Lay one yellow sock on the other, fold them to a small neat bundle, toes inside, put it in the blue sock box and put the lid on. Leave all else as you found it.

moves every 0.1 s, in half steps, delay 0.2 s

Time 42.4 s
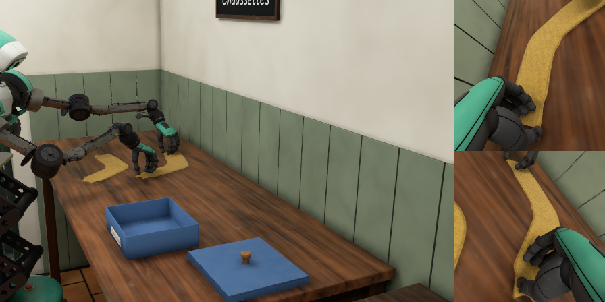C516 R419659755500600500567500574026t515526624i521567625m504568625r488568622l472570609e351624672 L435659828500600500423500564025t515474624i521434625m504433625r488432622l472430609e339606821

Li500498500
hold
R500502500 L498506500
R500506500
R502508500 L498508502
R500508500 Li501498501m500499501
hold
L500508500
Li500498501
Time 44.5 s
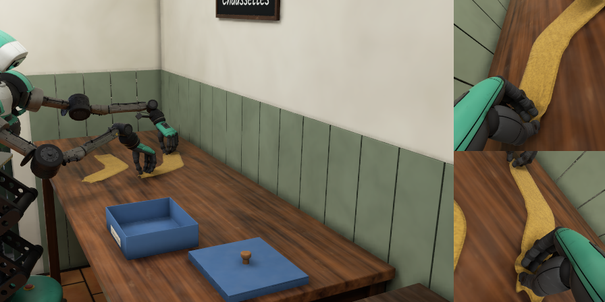C516 R418660755500600500567500574006t515535625i521556625m504556625r487553622l472555610e351625672 L435659827500600500423500564003t515463624i521445626m504446625r488445622l472445610e339606821

Rt500507500i500496501m500495500 Lt500494500i500506499m500505500r500505500
Rt501508499i500494499m500494500 Lt500492499i500506498m500505499
Rt501506498i500496498m500498499 Lt500493498m500502499
Rt501511497i500494498m500497498 Lt501488496i499506498m500503499
Rt501516495i499492497m500496498 Lt501484494i499508497m500504498
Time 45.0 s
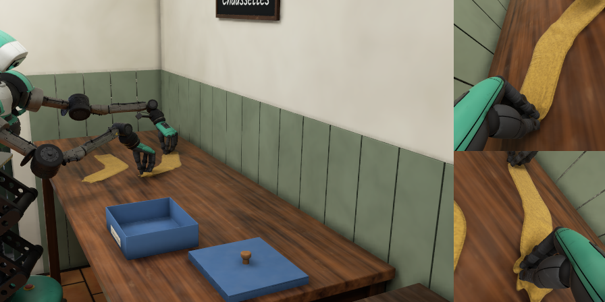C516 R418659755501600500567499574000t514539626i521551626m504551626r487547622l472549610e351625672 L435659827500600500423500564000t515462626i522450626m504450626r487453622l473451609e339606821

R500504498t502518494i499492497 L498502502t501483494i499509497
R502490498 L498488502
R500470498m501496498 L498468502
R494444497500496500500 L490444497500498500500i498507497
R487434492500494500500 L475434491500494500500
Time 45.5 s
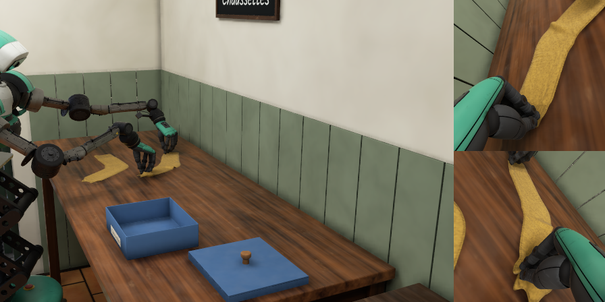C516 R419658755500600500567500574000t514539626i521550625m503550626r487547622l472549610e351624672 L435657828499600500423499564000t514457624i522451625m503452625r487453622l473451609e339607822

R477440487500490500500 L453440485500490500500
R470448482498486502500 L438448481498486500500
R464452478498484502500 L424452475498484500500t502500500i500498500m501498500r500496500l500496500
R461454475500482500500 L417454470498482500500
R459456473500482500500 L413454468500482502500t502498500
